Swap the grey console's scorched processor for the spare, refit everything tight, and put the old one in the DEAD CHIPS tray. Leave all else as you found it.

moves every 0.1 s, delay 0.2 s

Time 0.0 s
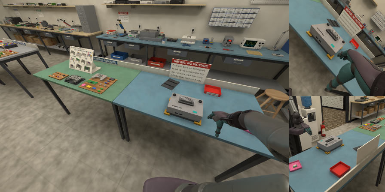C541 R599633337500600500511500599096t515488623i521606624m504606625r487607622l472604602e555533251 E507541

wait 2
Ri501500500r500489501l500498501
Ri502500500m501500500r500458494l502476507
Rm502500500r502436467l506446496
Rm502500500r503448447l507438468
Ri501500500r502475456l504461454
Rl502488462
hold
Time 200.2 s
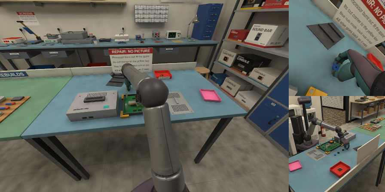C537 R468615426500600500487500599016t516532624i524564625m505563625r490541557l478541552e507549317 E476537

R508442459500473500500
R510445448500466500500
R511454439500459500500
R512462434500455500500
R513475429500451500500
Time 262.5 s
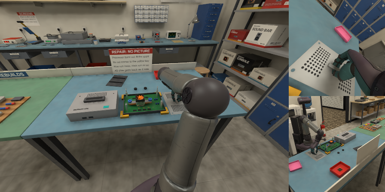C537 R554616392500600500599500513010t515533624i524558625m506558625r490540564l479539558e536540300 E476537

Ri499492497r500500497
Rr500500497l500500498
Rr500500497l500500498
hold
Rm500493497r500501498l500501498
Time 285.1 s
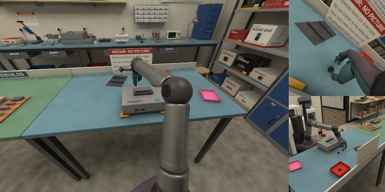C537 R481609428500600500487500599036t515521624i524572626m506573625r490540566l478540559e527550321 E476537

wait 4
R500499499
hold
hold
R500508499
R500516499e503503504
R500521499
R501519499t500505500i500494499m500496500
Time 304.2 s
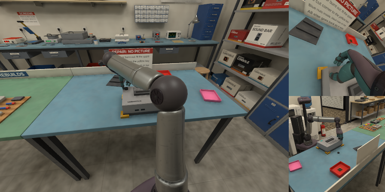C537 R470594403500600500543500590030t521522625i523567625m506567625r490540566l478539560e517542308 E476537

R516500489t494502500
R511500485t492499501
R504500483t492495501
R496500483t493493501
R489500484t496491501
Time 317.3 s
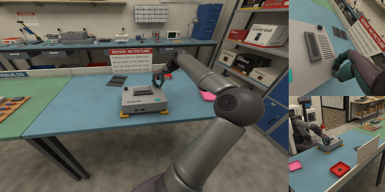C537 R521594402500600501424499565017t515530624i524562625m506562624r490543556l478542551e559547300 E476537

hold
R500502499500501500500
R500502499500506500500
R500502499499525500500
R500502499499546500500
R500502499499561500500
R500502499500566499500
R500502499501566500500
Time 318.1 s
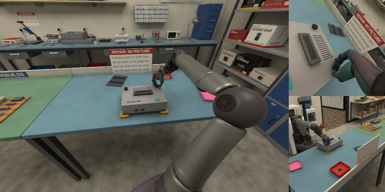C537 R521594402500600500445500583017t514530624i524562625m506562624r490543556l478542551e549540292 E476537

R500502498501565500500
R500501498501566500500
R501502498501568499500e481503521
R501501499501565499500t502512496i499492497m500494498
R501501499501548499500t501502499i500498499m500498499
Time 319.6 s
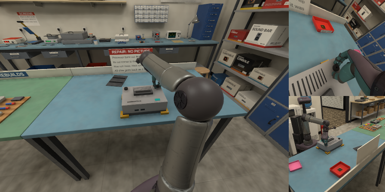C537 R521594402501600500573500569025t514526624i524567625m506567625r490542559l478540554e530538296 E476537

R503499509r500499505l500500502
R505499516m501501501
R507499519
R509499518l501500502
R513499513t501506499
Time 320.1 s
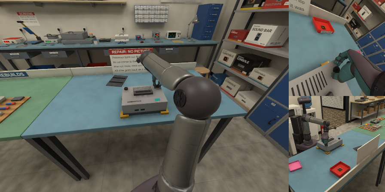C537 R522594406500600500572500569031t514521625i524567625m506568625r490540565l478540557e531539300 E476537

R516500508t501509498
R519500501t499510498
R519500495t496510498
R517499489t494507498
R513499484500500500500t491505499
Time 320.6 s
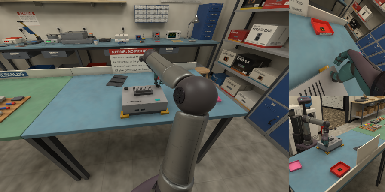C537 R526594409500600500573500569025t522527624i524567625m507568626r490540566l479540559e532540302 E476537

R505500481t491499500
R498500482t493495501
R491500486t496494501
R487500491t499493502
R484500497t501494502
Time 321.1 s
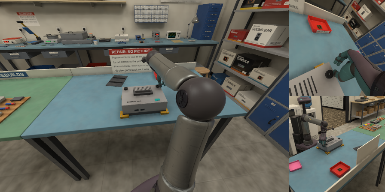C537 R528594404500600500573500569021t511532623i524567625m507568626r490540566l479540559e531538296 E476537

R484499503t503495501
R486499509t505495501
R489499514t508496501
R495500517t510500501
R503500517t511505500
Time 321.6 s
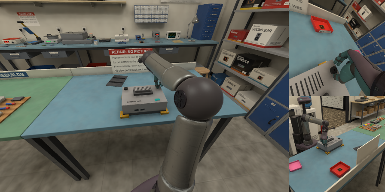C537 R522594405500600500572500569034t510519625i524567625m507568626r490540566l479540559e530538298 E476537

R511500514t508508499
R516499509t505510499
R518499502t501511499
R518499495t498510499
R516499489t496508499
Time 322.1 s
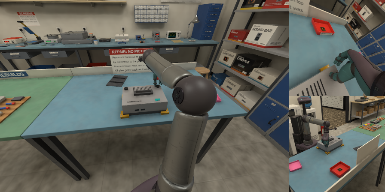C537 R525594409500600500572500569029t522524625i524567625m507568626r490540566l479540559e531540302 E476537

R513500484t493504499
R506500482t491499500e502495484
R499500483t491494501
R492500486t492491501
R487500490t495489502
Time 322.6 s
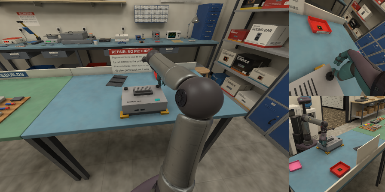C537 R529594405500600500573500569016t516536622i524567625m507568626r490540566l479540559e532538297 E476537

R483500496t498488502
R483500503t501489502
R485500509t503491501
R489500514t506494501
R496500516t508499501
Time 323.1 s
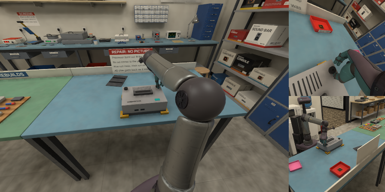C537 R524594404500600500572500569030t507522624i524567625m507568626r490540566l479540559e531538297 E476537

R503500516t509503501
R510499513t508507500
R515499509t506510499
R518499502t503512499
R519499496t500513498
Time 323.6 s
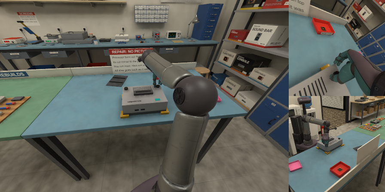C537 R524594409500600500572500569035t519517625i524567625m507568626r490540566l479540559e531540302 E476537

R517499489t496511498
R514500485t493509498
R507500482t491502500
R501501483t490497501
R498500488t491493502
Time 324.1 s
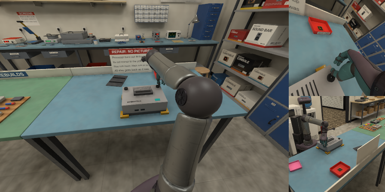C537 R529594406500600500573500569016t520536622i524567625m507568626r490540566l479540559e532539298 E476537

R498501492t493491502
Rt496489502
Rt499492501
R501499499t503497501
Rt505499500
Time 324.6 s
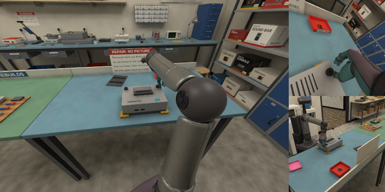C537 R528594403500600500572500569026t510526624i524567625m507568626r490540566l479540559e531538296 E476537

R499499499
R494499497t505501500
R489499497
R484499499t505501500
R482499504t506499500
R484499510
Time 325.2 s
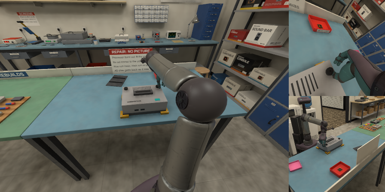C537 R527594402500600500573500569026t512527624i524567625m507568626r490540566l479540559e530537295 E476537

R489499515t509501500
R496499518t509505500
R504500518t507508500e506507518
R510499514t503509499
R515499508t500508499
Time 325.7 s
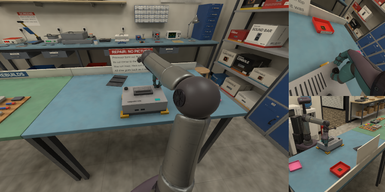C537 R522594406500600500572500569031t518521625i524567625m507568626r490540566l479540559e531539301 E476537

R517499501t498505499
R517499495t497503500
R514500489t495500500
R510500485t494498500
R504500482t494495501
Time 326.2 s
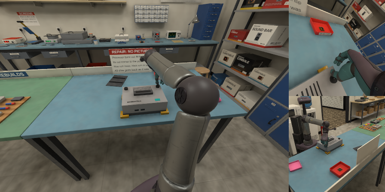C537 R527594409500600500573500569020t521532624i524567625m507568626r490540566l479540559e532540301 E476537

R497500482t495493501
R491500485t496491501
R485500490t497490501
R482500497t499490501
R481500503t501492501
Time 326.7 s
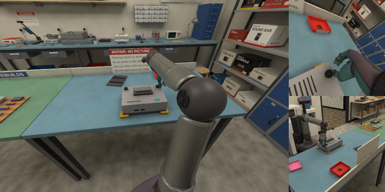C537 R528594403500600500573500569021t513531623i524567625m507568626r490540566l479540559e531538296 E476537

R484499510t504495501
R488499514t506496502
R494499517t510499502
R499500518t513503501
R505500516t517507501
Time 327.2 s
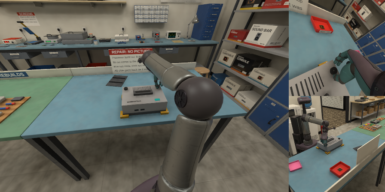C537 R523594405501600500573500569034t504519624i524567625m507568626r490540566l479540559e531539300 E476537

R510500512t521513500
R513500507t524519500
R515500502t526525499
R514500496t526531497
R512500493t524536495
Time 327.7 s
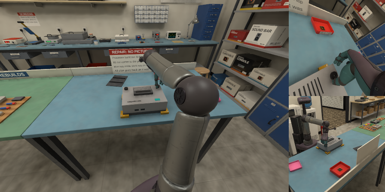C537 R526594408500600499572500570047t505505624i524567625m507568626r490540566l479540559e532539302 E476537

R507500490t521541493
R501500490t516543491
R495500492t513544490
R490500496t509541489
R485500500t507537488e500501503
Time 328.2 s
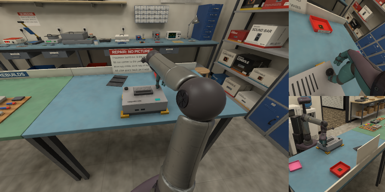C537 R528594403500600499571500570037t522515625i524567625m507568626r490540566l479540559e531537296 E476537

R483499503501495500500t506533488
R486499504501476500500t506529489
R491498505501455501500t508525490
R495498505501441501500t509522491m500498499
R496498505501436501500t508520492m500495498
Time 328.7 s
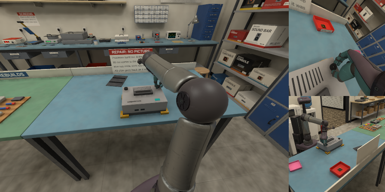C537 R523594401501600499563500578022t517532623i523567625m506571626r490540566l479540559e532536292 E476537

R494498505502435501500t505518493m501494498e530503493
R493499505502434501500t501517494m501493498
R490499504501431502500t498515495m503494498
R489498503501427502500t496513496i501498501
R490498502501433502500t488501500i501501500m503495499
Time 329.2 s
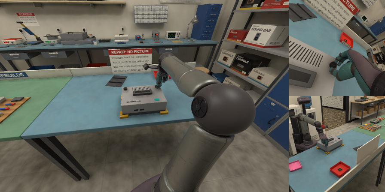C537 R524594402502600499486501599018t529534622i523569625m503567626r490540566l479540559e542538289 E476537

R498499501501452502500t492500501i501500500m500500501
R499499501501472502500t494508498i500497499m500497499r500500499l500500499
R498499500500488501500t498518494i499491498m500496498r500500497l500500497
Rt501521492i499490497m500493497
Rt501521492r500500497
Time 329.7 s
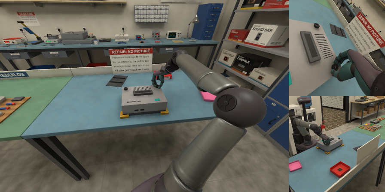C537 R522594402500600500426500567017t520533624i524567625m506563624r490540565l479540558e559547299 E476537

Rr500500497l501501498
Rt501520493l501501498
Ri498492498r500500497l501501498
Rt501520493r500501497l500500498
hold
R498498499501511500500t502520493r500501497l500500498
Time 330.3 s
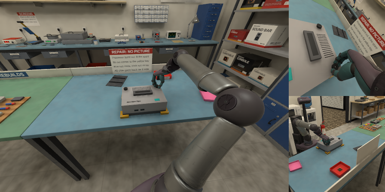C537 R522594402500600499425500566016t521534624i524567625m506563624r490541559l479541553e559547300 E476537

R498498499500533500500e472479475
R498499499500553500500
R498499500500564500500t503521492r500501499l500501499
R499499499500498500500t506521492
hold
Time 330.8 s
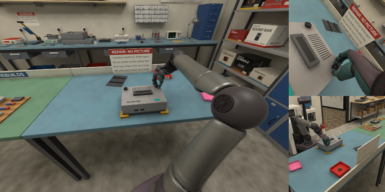C537 R522594402500600498466502594017t517533624i524566625m506564624r490542557l478541551e548540292 E476537

Rt510521492m499492497r499501499
R500499500
hold
Rt504519493m500495499
R497499499500500500500t502509497i500496499m500498499
